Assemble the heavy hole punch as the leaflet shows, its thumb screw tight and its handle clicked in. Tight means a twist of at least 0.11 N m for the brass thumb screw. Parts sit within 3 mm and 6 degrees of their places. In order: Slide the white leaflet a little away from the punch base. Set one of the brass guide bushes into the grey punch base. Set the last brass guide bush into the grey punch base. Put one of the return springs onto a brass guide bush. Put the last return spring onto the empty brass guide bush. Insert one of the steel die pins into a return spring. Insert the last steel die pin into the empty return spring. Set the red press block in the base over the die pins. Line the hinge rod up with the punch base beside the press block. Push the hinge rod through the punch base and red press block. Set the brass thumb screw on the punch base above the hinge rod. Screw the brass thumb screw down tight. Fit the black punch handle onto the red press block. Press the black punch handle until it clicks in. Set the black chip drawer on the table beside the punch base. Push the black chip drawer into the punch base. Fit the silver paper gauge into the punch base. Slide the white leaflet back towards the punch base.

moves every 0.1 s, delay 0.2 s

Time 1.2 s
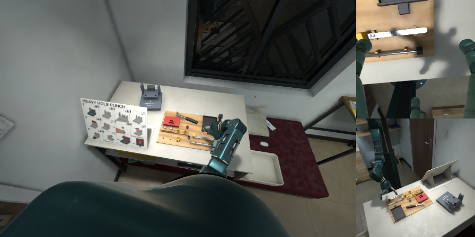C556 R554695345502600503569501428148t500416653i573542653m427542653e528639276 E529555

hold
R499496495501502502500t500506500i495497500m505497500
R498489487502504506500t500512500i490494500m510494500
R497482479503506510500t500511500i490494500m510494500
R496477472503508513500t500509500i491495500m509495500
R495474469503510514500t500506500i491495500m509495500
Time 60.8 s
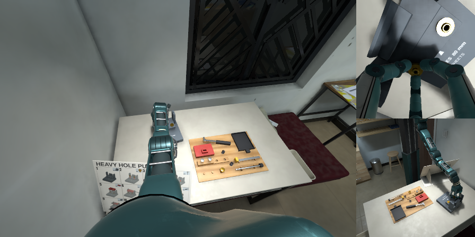C550 R471689390500600499533499406019t500483652i515509652m484509652e485616310 E474550

Ri489495495m511493494
Ri489495495m511493494
R500502500i489495495m511493494
R500505500i489496495m511493494
Ri489496495m511493494
Ri489496495m511493494
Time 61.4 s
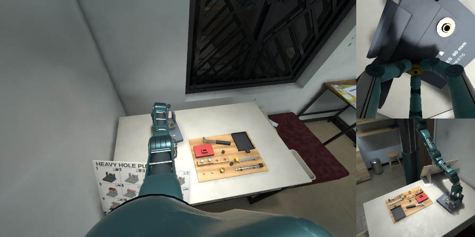C550 R471690390500600499533499406019t500483652i515509652m484509652e485615311 E474550

Ri489496495m511493494
Ri489496495m511493494
Rt500506497i492497496m509494495
R500500500t500502499i497499499m503498499
Rt500499500i501500500m499500500
R500499501t500499500i501501500
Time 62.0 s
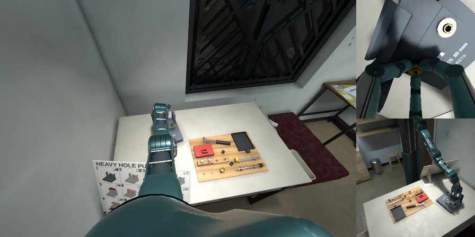C550 R471691390500600499533499406019t500483652i515509652m483510652e485615311 E474550

Rt500498500i502501500m499501500
Rt500498500i502501500m498501500
R500497500t500496500i504502500m496502500
R501488500t500496500i504502500m497502500
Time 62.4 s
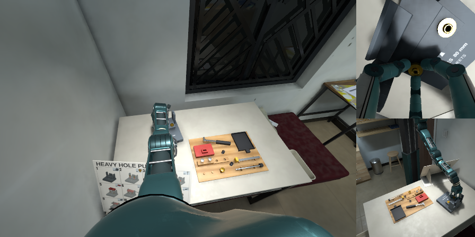C550 R471690390500600499533499406023t500481652i517510652m482511652e485615311 E474550

R503479500499500500500m499501500
R513473501498502501500t500498500
R524470503498505501500
R532468503498507502500
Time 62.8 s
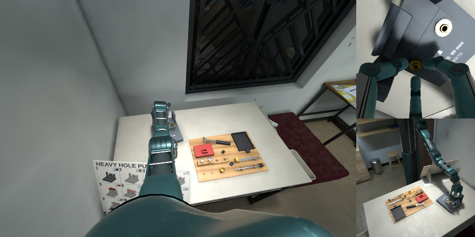C550 R472684390500600499533499406031t500477652i520512652m479512652e486617310 E474550

R537468504497507502500
R541472503497508502500
R545477502497508503500
R548489499496509503500
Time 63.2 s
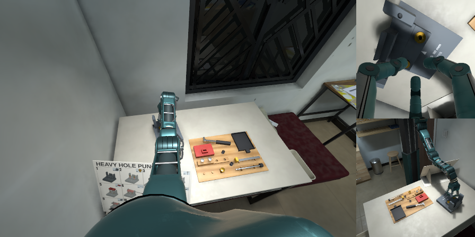C550 R486671392497600496524497403032t500476652i521512652m479512652e494615311 E474550

R549499499497509503500
R547510497497509503500
R544516496498508503500
R535517496498507502500
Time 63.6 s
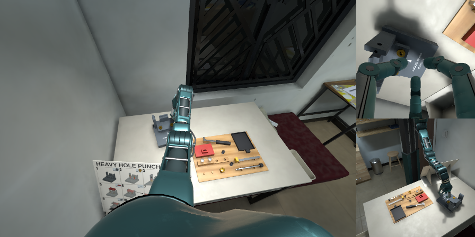C550 R506668391491599492511493401032t500476652i521512652m479512652e505611313 E474550

R525513497499505501500
R512506499
R504503499500501500500
hold
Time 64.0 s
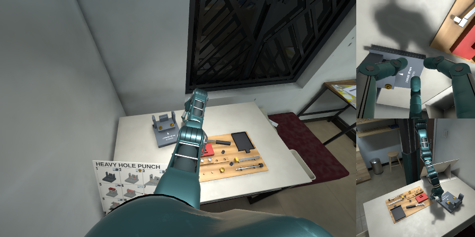C550 R519674389487599490502491400032t500476652i521512652m479512652e511608314 E474550

hold
B500500499
B500500490
B500500474
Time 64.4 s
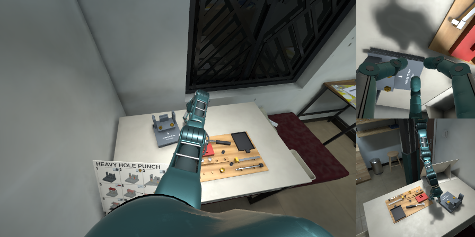C550 R519674389487599491502491400032t500476652i521512652m479512652e512608314 E474550

R501499500 B500500455
R502499500 B500500442
R503500500 B500500435
B500500435
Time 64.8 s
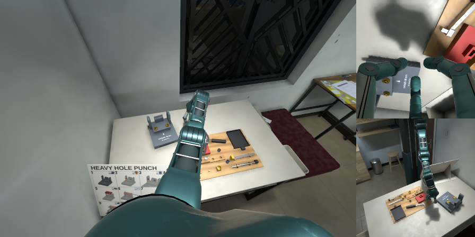C550 R520674389487599491502491400032t500476652i521512652m479512652e514608313 E474550

B500500442
B500500455
B500500471
R498500500
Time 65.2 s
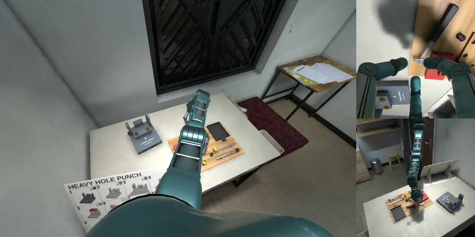C550 R520674389487599491502491400032t500476652i521512652m479512652e513607314 E474550

R497500500
hold
hold
hold
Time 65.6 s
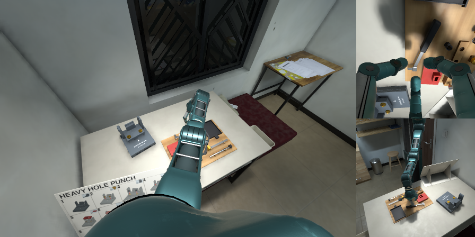C550 R519674389487599491502491400032t500476652i521512652m479512652e511608314 E474550

hold
hold
R500503500e500503500
R500509500e500509500
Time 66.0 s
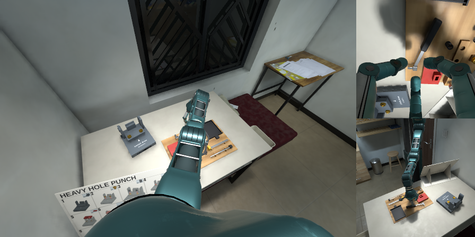C550 R519674389487599491502491400032t500476652i521512652m479512652e511608314 E474550

R500513500e500514500
R500512500e500512500
Re500506500
hold
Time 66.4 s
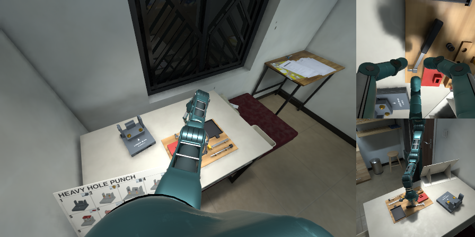C550 R519674389487599491502491400032t500476652i521512652m479512652e511608314 E474550

hold
hold
R501501498
R509505490501499499500
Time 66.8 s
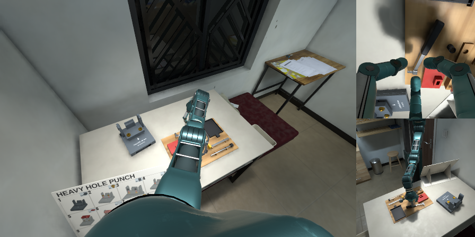C550 R519674390487599491502491400032t500476652i521512652m479512652e511608314 E474550

R519509479502498498500
R527513467502497497500
R531514461503497497500
R530516456503497497500
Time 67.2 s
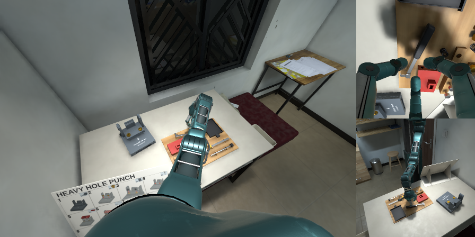C550 R526677381490599493504493400032t500476652i521512652m479512652e513619305 E474550

R526516453503496496500
R521516452503496496500
R518515453502497496500
R514512461502497496500
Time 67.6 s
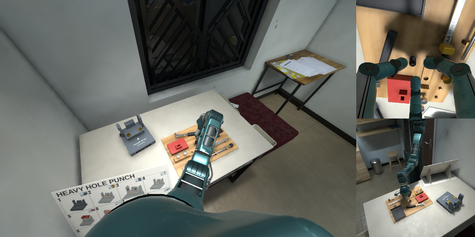C550 R538684362496600498509498400032t500476652i521512652m479512652e514635286 E474550

R510509470501498497500
R506505484
R502502495
R500501500500499500500
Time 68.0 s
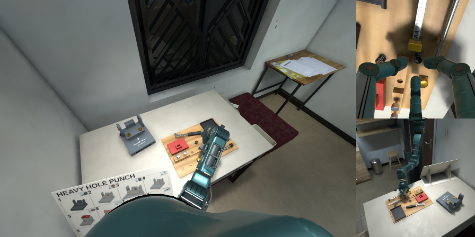C550 R542688350500600500512500401032t500476652i521512652m479512652e512642275 E474550

hold
hold
R500509500
R500519501
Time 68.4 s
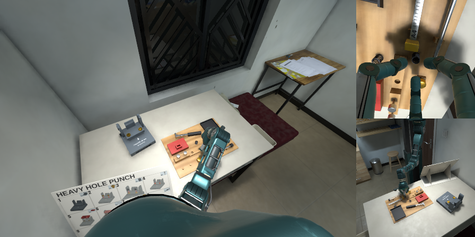C550 R542688349500600500513500401032t500476652i521512652m479512652e513642275 E474550

R500524500499501500500
R500521501
R500513500
hold
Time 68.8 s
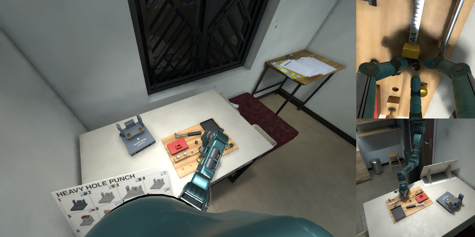C550 R542697349500600499512499401032t500476652i521512652m479512652e512642275 E474550

hold
R500500500
Rt500502500i498499500m502499500
Rt500505500i496498500m504498500
hold
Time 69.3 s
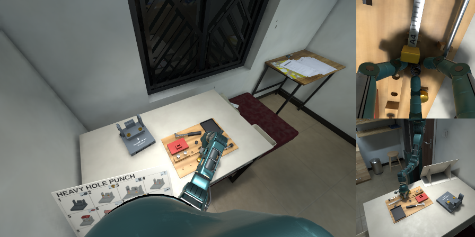C550 R542698349500600499512499401032t500476652i521512652m479512652e512642275 E474550

Rt500505500i496497500m504498500
Rt500505500i496497500m504498500
Rt500505500i496497500m504498500
Rt500505500i495497500m504498500
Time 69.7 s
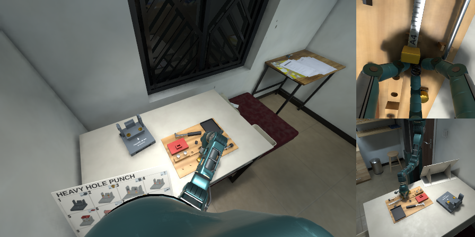C550 R542698349500600499512499401021t500482652i517510653m483510652e512642275 E474550

Rt500505500i495497500m504498500
Rt500502499i497498498m503498499
Rt500505497i493496495m507496496
Rt500507496i490494494m510494494
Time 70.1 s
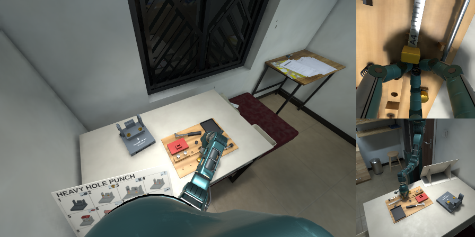C550 R542698349500600500512500401015t500486653i514508654m486508653e512642275 E474550

Rt500507496
Ri491495495m509495495
hold
hold
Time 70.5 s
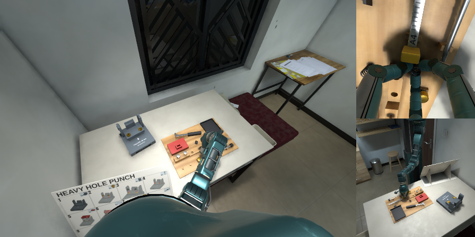C550 R542698349500600499512499401013t500486652i513507652m487508652e512642275 E474550

R500488500
R500475502
R499464512500499500500
R498458521500498501500
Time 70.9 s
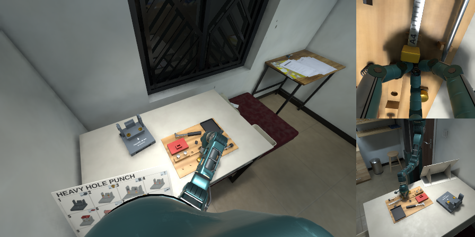C550 R542695349500600500512500401013t500486652i513507652m486508652e512642275 E474550

R497454526500497501500
R496453528500497501500
R495452527500497501500
R493450525500497501500
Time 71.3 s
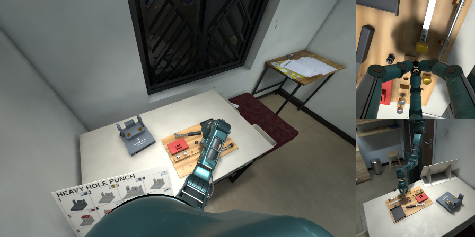C550 R541677358499600500515500401013t500486652i513507652m486508652e516635286 E474550

R489450521500497500500
R486449518500496500500
R482449515500496500500
R479450512499496500500
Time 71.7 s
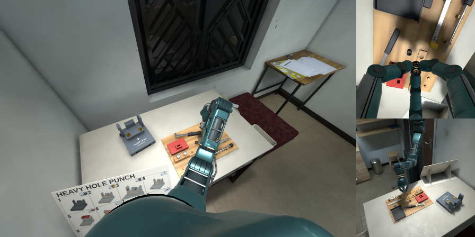C550 R538656368499600500520500402013t500486652i513507652m486508652e518625298 E474550

R473452509499495499500
R469454505500495499500
R462460501500494499500
R456468499499493499500
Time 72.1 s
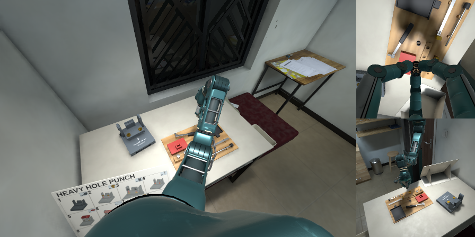C550 R528635373500600499526499404013t500486652i513507652m486508652e515616307 E474550

R450480498499493500500
R447492498500492500500
R446505501500492500500
R447515504500493501500
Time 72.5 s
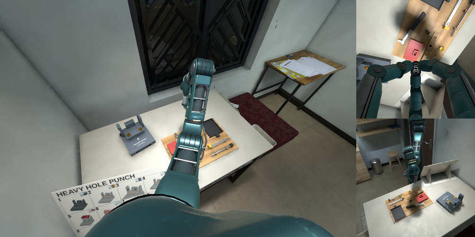C550 R509623373501600499536499407013t500486652i513507652m486508652e505613312 E474550

R449522506499493502500
R452525509500493502500
R454529511500494502500
R455531511500495501500
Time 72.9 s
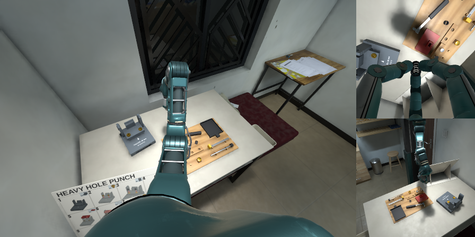C550 R487630375500600499546499411013t500486652i513507652m486508652e493616310 E474550

R456532511501495501500
R457534511501496501500
R459536510501496501500i492496496m509494495
R459537509501496501500
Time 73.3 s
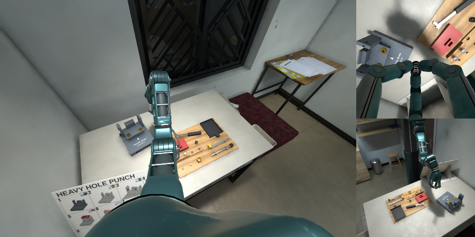C550 R468643379499600499553499415013t500486652i513507652m486508652e484618308 E474550

R460538507501496500500
R461539505502497499500
R464540504502497499500
R468540503501497500500
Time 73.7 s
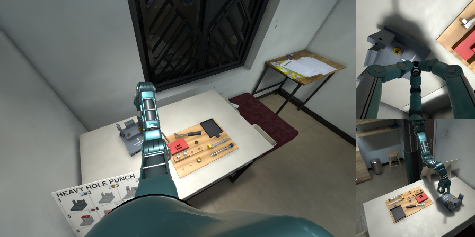C550 R450659383499600498557499418013t500486652i513507652m487508652e475617307 E474550

R478536502501498500500
R490529501m509493495
R497517501m509493495
Rm509493495
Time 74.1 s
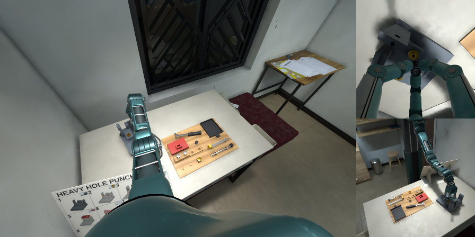C550 R439675384500600499560499420013t500486652i513507652m487508652e471614308 E474550

Rm509493494
Rm509493494
R501501500m509493495
R501505500m509494495
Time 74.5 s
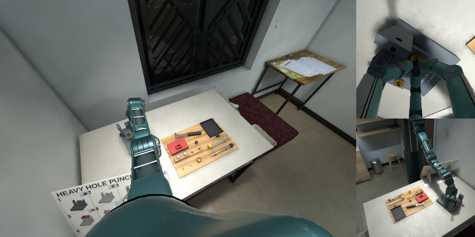C550 R438678384500600500560500420013t500486652i513507652m487508652e470614308 E474550

R501509500m508493495
R501509501m509493495
R500508501m509493495
R500505500m509493495
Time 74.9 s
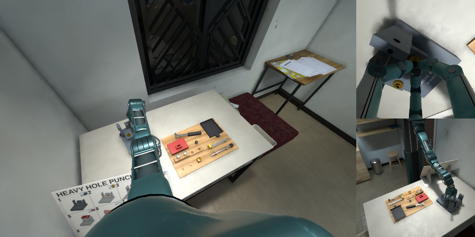C550 R438680384500600500560500420013t500486652i513507652m487508652e470614308 E474550

Rm509493495
Rm509493495
R500500500m509493495
Rm509493495
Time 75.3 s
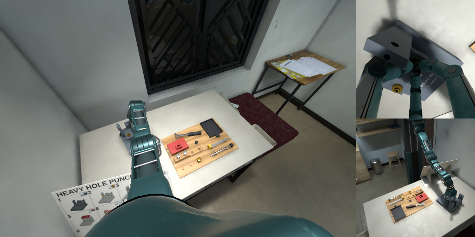C550 R438682384500600500560500420013t500486652i513507652m487508652e470614308 E474550

Rt500505498i494496497m506495496
Rt500502499i498499499m502498499
Rt500499500i501500500m499500500
R501499500t500499500i501501500
Rt500498500i501501500m499501500
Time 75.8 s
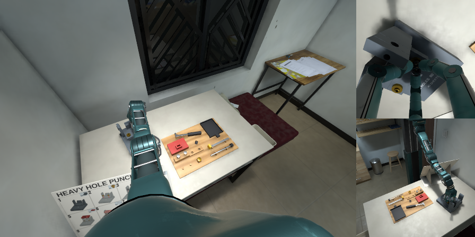C550 R438682384500600500560500420015t500485652i514508652m486508652e470614308 E474550

Rt500498500i502501500m498501500
R500498500t500494500i505503500m495503500
R500487500t500493500i506503500m494503500
R501475499t500494500
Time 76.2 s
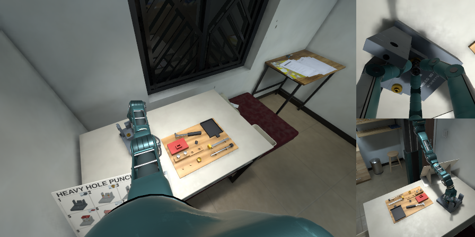C550 R439682384500600500560500420021t500482652i516509652m483510652e470614308 E474550

R507465499499499501500
R515459499498499502500
R528460499496498503500
R541465499495497503500
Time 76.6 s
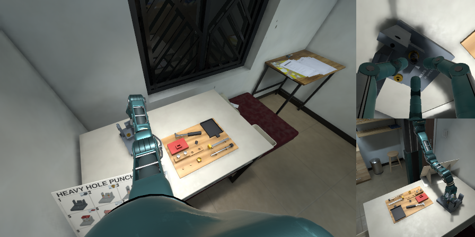C550 R442668384498600499561500421031t500476652i520512652m479512652e473616308 E474550

R550474499495495503500
R554483499495494502500
R556494498496494502500
R556501498498494501500
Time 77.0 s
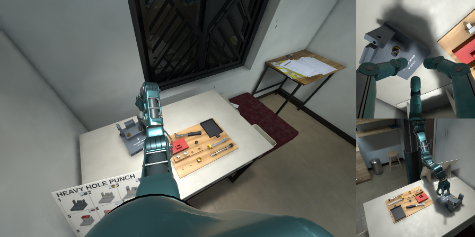C550 R461657383495600493566498425032t500476652i521512652m479512652e484615310 E474550

R554510497499494501500
R553516497499494501500
R552522495500495500500
R550524493502495500500
